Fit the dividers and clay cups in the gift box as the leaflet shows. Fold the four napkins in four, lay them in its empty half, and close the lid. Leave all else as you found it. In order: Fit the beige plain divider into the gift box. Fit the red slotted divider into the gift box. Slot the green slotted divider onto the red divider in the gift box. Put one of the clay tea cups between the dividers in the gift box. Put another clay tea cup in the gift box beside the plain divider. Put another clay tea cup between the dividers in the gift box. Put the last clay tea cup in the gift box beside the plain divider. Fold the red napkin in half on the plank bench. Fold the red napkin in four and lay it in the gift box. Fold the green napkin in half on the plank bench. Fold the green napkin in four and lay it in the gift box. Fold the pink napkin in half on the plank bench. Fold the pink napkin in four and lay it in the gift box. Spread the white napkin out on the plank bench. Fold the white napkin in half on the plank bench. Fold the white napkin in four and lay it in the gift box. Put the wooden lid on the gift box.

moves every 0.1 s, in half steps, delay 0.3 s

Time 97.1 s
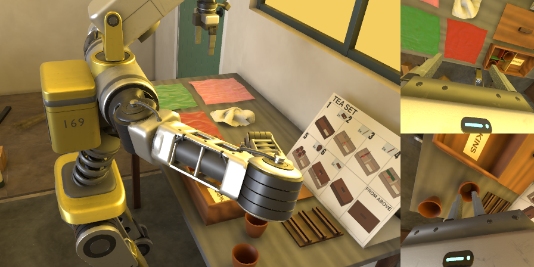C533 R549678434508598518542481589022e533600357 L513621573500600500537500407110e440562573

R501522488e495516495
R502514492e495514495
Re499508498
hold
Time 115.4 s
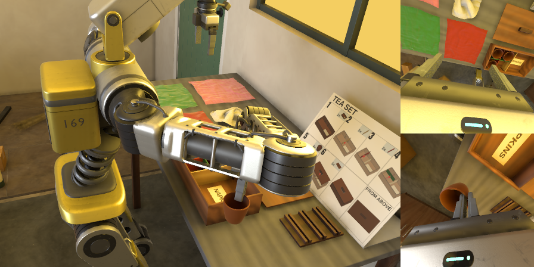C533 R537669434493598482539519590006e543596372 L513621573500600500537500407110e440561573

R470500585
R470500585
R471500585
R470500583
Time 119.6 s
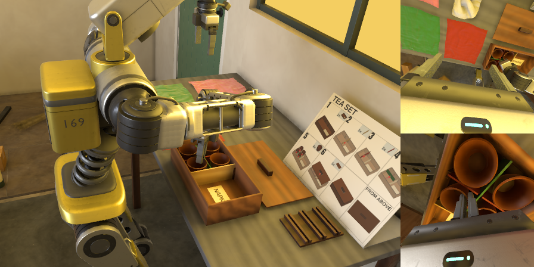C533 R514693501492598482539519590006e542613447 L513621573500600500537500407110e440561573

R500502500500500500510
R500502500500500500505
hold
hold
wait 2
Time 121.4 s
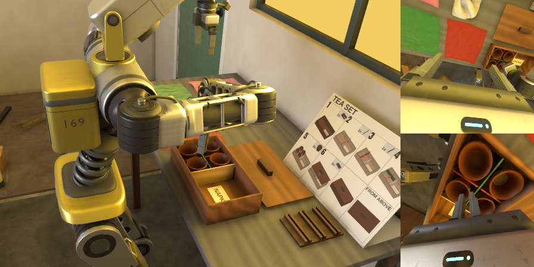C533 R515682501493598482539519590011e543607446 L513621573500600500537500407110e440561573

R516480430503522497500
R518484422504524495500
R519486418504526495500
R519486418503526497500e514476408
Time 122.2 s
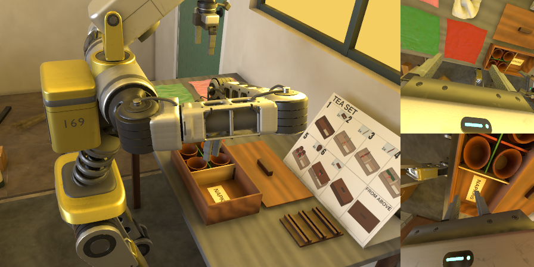C533 R521670474493599490564512576034e552596416 L513621573500600500537500407110e440562573

R520486416503524497500
R522488417504524495500
R521488419504526495500e456494392
R519486420503526497500
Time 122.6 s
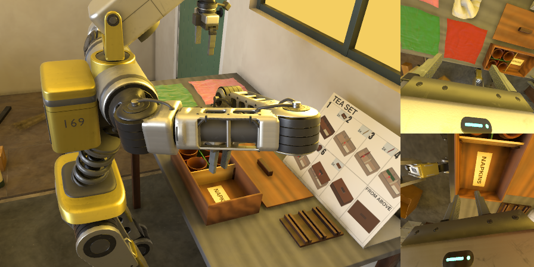C533 R525667456495600495578507563034e551593393 L513621573500600500537500407110e440561573

R516486428503522497500
R515490440501518496500
R510494457501514498500
R508496473501508498500
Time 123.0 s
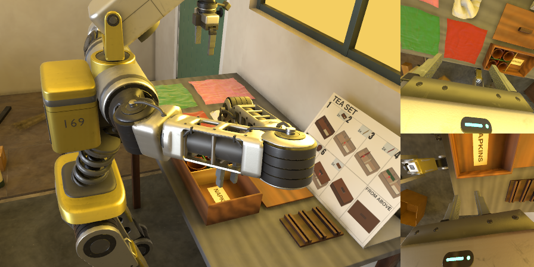C533 R530663436498600499589502545034e538594364 L512621573500600500537500407110e440562573

R504498487
R501498496
hold
hold
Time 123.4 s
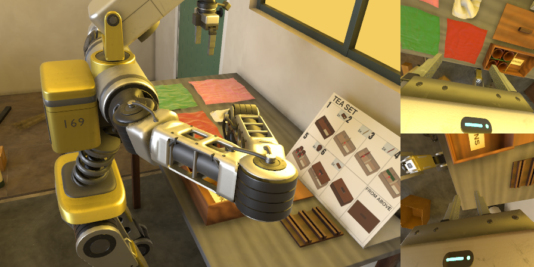C533 R532662428500600501593500537034e532596357 L512621573500600500537500407110e440561573

B499500500
B490500500
B476500500
B461500500
B453500500
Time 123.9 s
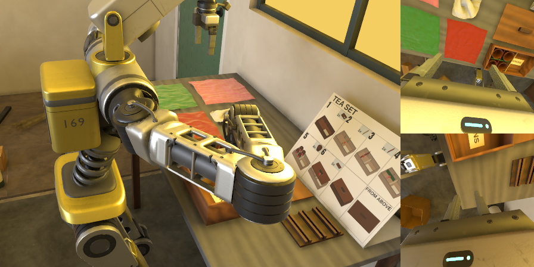C533 R532662428500600500593500537034e531596356 L512621573500600500537500407110e440561573

B454500500
B464500501
B480500501
R504502501 B495500501
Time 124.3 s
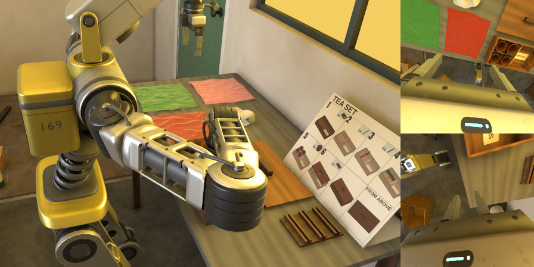C533 R518662422500600500593500537034e518596351 L499620567500600500537500407110e427561568

B502500506
B502500513
B500500520
B500500527
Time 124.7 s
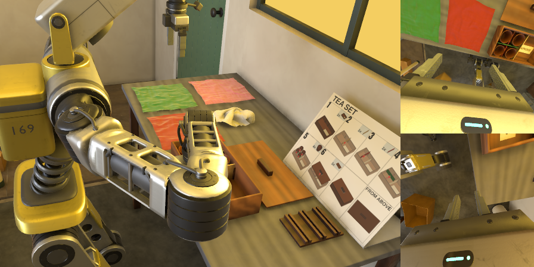C533 R509662419500600500593500537034e509596348 L488620563500600500537500407110e416561564

B500500534
L499500502 B500500540
R499500502 L497500501 B499500545
B499500551
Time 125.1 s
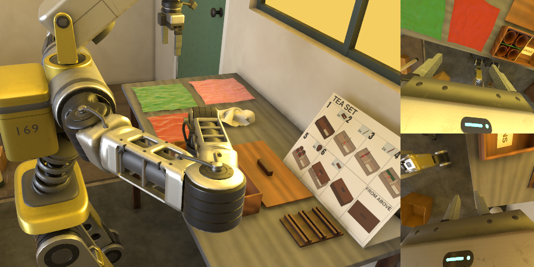C533 R511662424500600500590500543034e514596352 L482620567500600500543500410110e410561563

B500500557
R502500501 B500500562
B500500566
L497500501 B500500570
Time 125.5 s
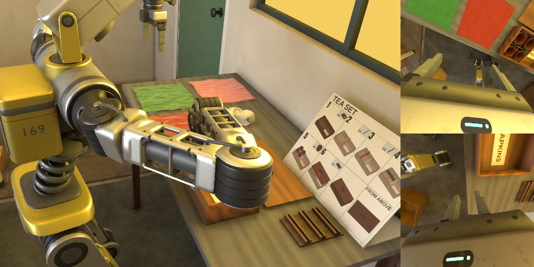C533 R513662436500600500584500555034e526596366 L465621574500600500555500416110e394562560

B500500573
B500500576
B500500579
B500500582
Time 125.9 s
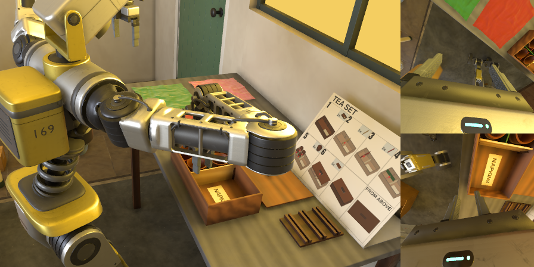C533 R513662457500600500569500572034e543596395 L434621580500600500572500431110e365562549

B500500583
B500500583
B500500583
B500500583
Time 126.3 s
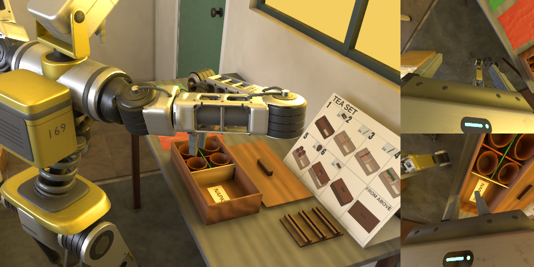C533 R509662476500600500552500585034e551596418 L406621580500600500585500448110e347562537

B500500582
B500500581
B500500579
B500500576
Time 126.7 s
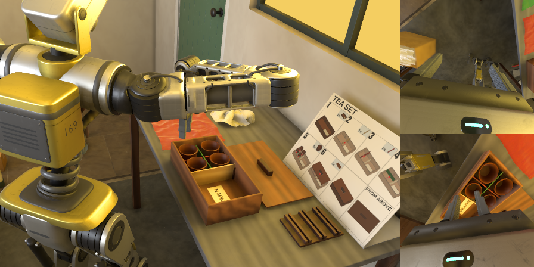C533 R497662499500600500526500597034e553596459 L368621569500600500597500474110e323562508

B500500573
B500500569
B500500565
B500500560
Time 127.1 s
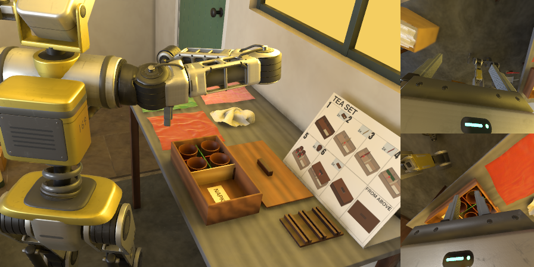C533 R484662513500600500505500600034e549596482 L344621555500600500600500495110e313562489

B500500555
L502500500 B500500550
B500500545
B500500538
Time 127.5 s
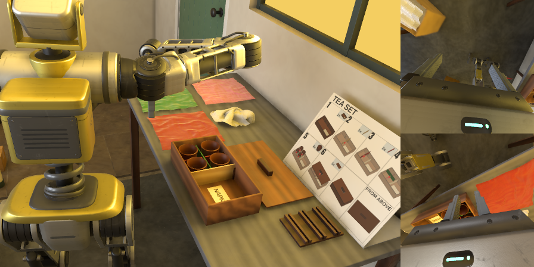C533 R469662524500600500485500599034e539596507 L324621536500600500599500515110e307562466

B500500532
B500500525
L500500502 B500500518
B500500512
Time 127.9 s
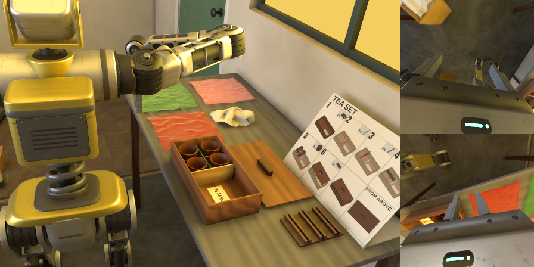C533 R458662529500600500471500596034e529596522 L312621522500600500596500529110e305562450

R502500499 L501500502
B505500501
B513500499
B524500500
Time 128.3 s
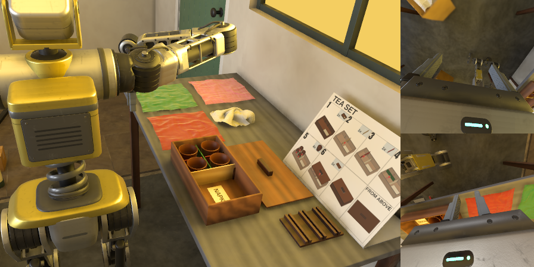C533 R453662531500600500465500594034e524596529 L308621515500600500594500535110e305562443

B534500500
B543500500
B550500500
B556500500
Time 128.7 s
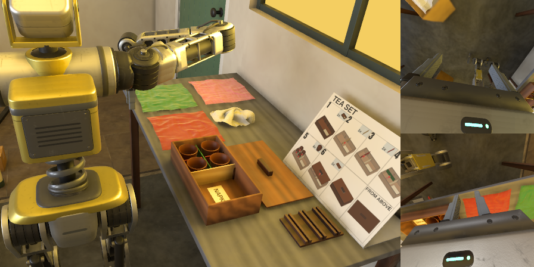C533 R452662536500600500465500594034e523596533 L306620520500600500594500535110e304562448

B561500500
B565500500
B567500500
B567500499
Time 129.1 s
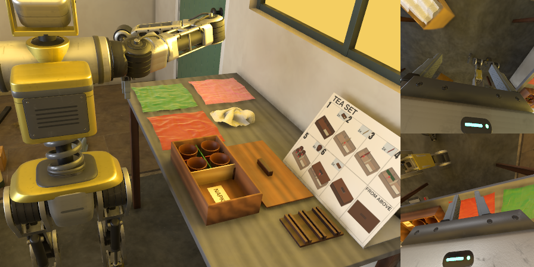C533 R444662556500600500465500594034e515596553 L299621540500600500594500535110e296562468

B565500499
R500500500 B562500500
B558500500
B553500500
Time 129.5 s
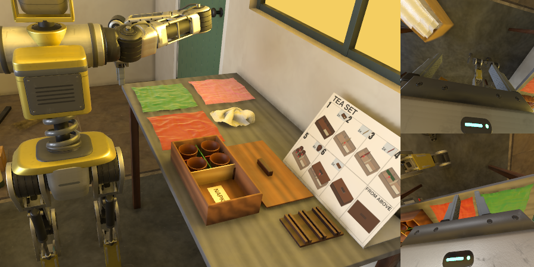C533 R434662584500600500465500594034e505596581 L288621568500600500594500535110e286562496

B546500500
B537500500
B528500500
B518500500
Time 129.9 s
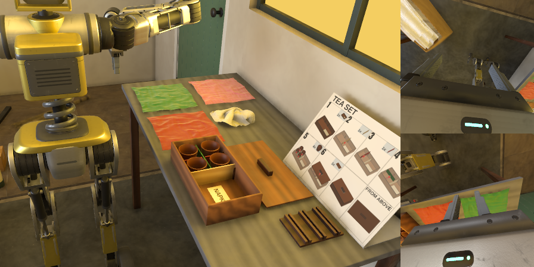C533 R425662608500600500466500594034e497596605 L280621592500600500594500534110e277562520

B508500500
B502500497
B500500492
B502500485
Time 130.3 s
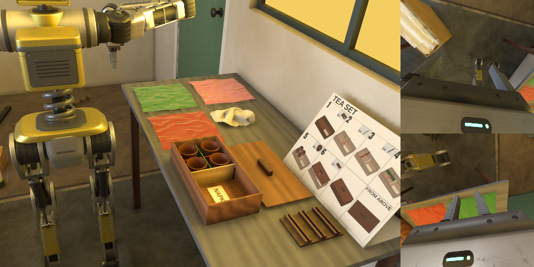C533 R421662621500600500465500594034e492596617 L275621605500600500594500534110e273561532

B504500478
L501500502 B506500472
R502500500500502500500 B507500466
B508500460
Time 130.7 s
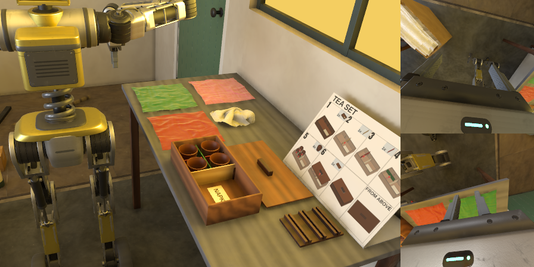C533 R422662620500600500468500595034e494596616 L277621608500600500595500532110e272562536

B509499454
B510499448
L502500502 B510499443
B511500438
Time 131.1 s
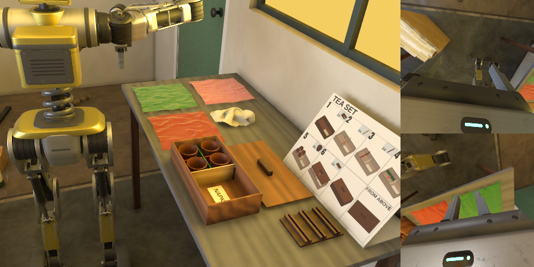C533 R431662619500600500480500598034e503596604 L285621624500600500598500521110e273561556

B512500434
B513499430
B513499427
R502500498 B514499424
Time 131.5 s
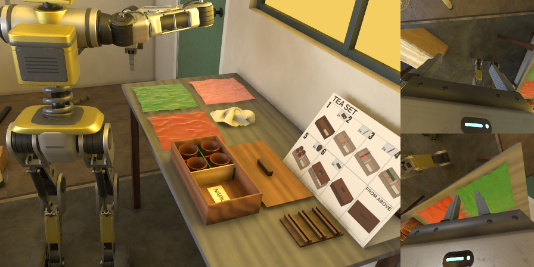C533 R445662615500600500498500600034e512596587 L302621646500600500600500503110e277561583

B514499421
R500500500 B515499419
B515499417
B515499417
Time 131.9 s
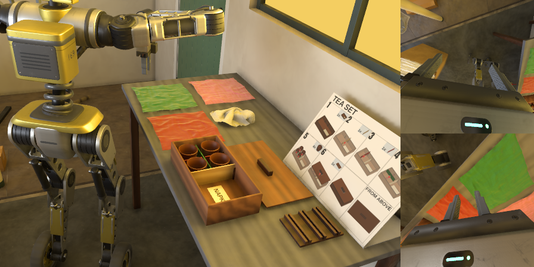C533 R460662606500600500521500598034e520596563 L328621669500600500598500480110e290561613

B515499417
B515498417
B515498417
B515499418
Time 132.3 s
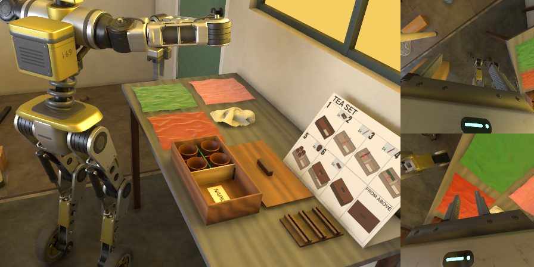C533 R472662595500600500542500591034e521596542 L358621686500600500591500459110e305561636

B515499420
L500500500 B514499423
B513499426
B513500429
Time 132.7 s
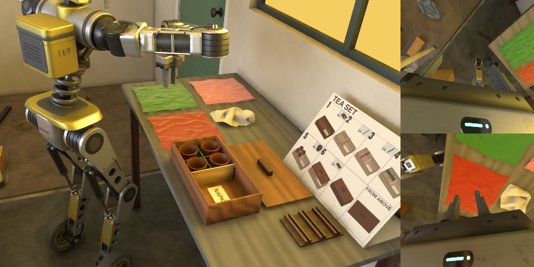C533 R483662579500600500563500577034e517596516 L395621695500600500578500437110e332561661

B512500433
B511499438
B511499442
L498498499 B510499447
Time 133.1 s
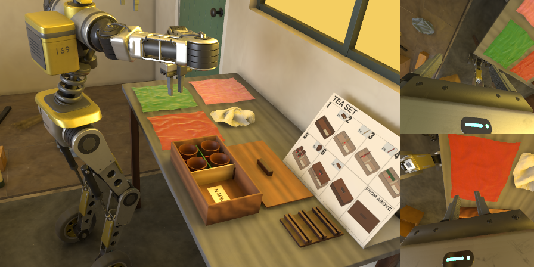C533 R489662562500600500579500561034e508596493 L430621696500600500561500421110e361561677

B509500452
B508500458
R499500502 B506500464
B505500471
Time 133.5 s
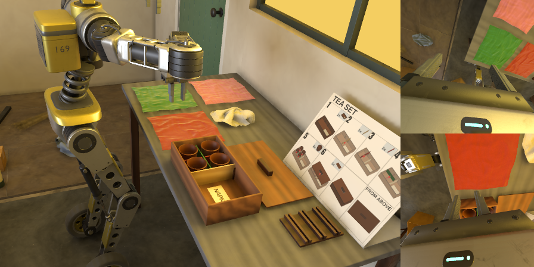C533 R491662547500600500590500544034e495596474 L460621690500600500545500411110e390561685

L498500501 B504500477
B503500483
B502500490
hold
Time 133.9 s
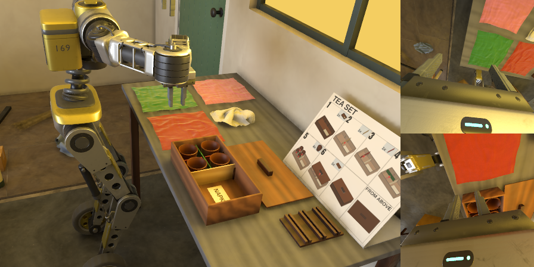C533 R491662540500600500594500535034e489596469 L473620685500600500536500407110e401561687

hold
hold
E506503
E517508
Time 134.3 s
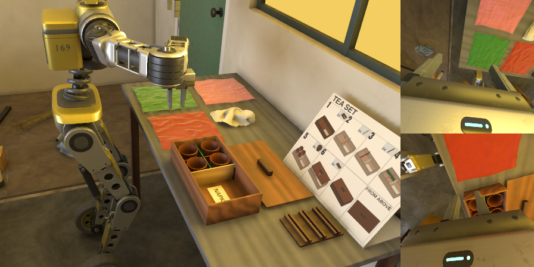C533 R491662538500600500595500532034e487596466 L478621683500600500533500405110e406561687

E525512
E522511
hold
hold
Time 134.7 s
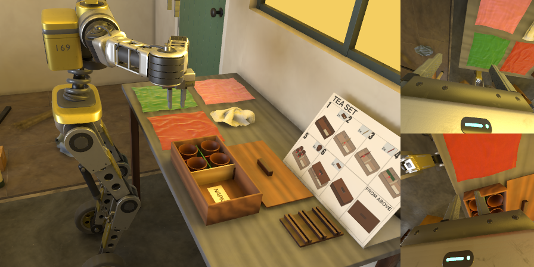C533 R491662538500600500595500532034e487596466 L478620683500600500533500406110e406561687

hold
hold
hold
hold
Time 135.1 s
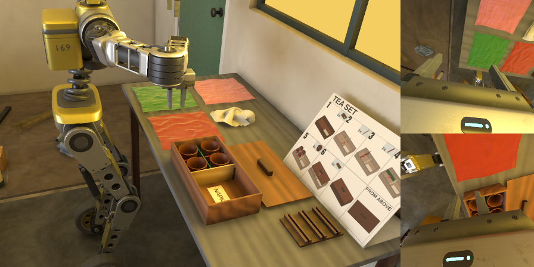C533 R491662538500600500595500532034e487596466 L478621683500600500533500406110e406561687

hold
L499500502
L493502508500498500500
L488504517498494499500
L481506523499492497500
L475510529497490497500e467512510
L467516533495488496500e461516510
L462522536495488496500e455526514
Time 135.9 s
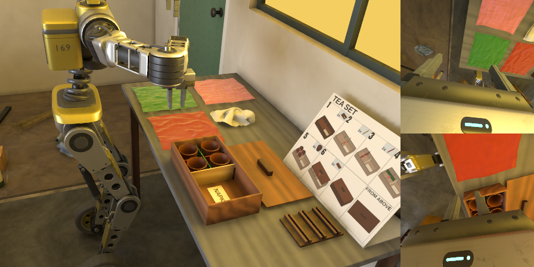C533 R491662538500600500595500532034e487596466 L477621685500600499535499406110e404562688

L460530537492488497500e454536516
L459538534489486496500e452542517
L457548525487486495500e450552517
L461558516485488495500e454564518
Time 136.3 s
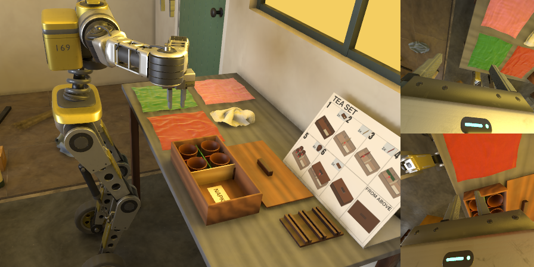C533 R491662538500600500595500532034e487596466 L469625693504600496543495410110e393569692

L468568502482492496500e458574517
L477576488480496495500e468576514
L487582470479500495500e475588512
L502582450477506494500e492598512
